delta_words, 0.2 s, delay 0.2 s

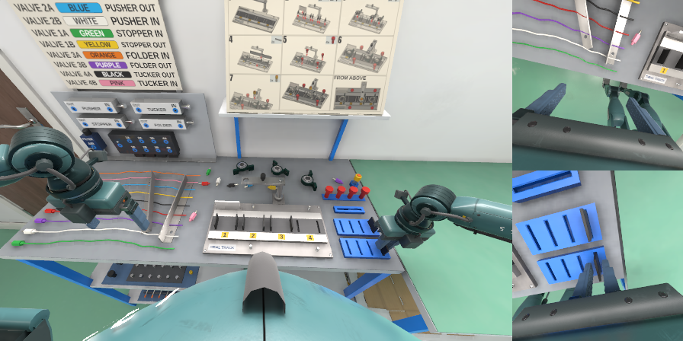R 378 527 229, 0 100 0, 100 0 -3, 18. L -317 377 213, 0 100 0, 100 0 -3, 110. Base. Head 2 44. Camera 564, 0 70 72, 100 0 0

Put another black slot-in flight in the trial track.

R up 1 tipaway 0 close 18 L tipaway 0
